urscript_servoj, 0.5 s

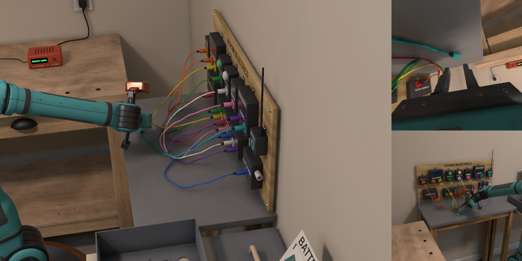R joints -26 -18 131 64 53 -96, 416 354 51, 5 82 -57, -100 5 0, 31. Camera 698 -1391 1088, -4 85 -52, 100 3 -3
servoj([-0.4589, -0.3058, 2.2948, 1.1087, 0.9258, -1.6708])
rq_move(183)

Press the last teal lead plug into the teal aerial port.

servoj([-0.4620, -0.2961, 2.3115, 1.1256, 0.9130, -1.6969])
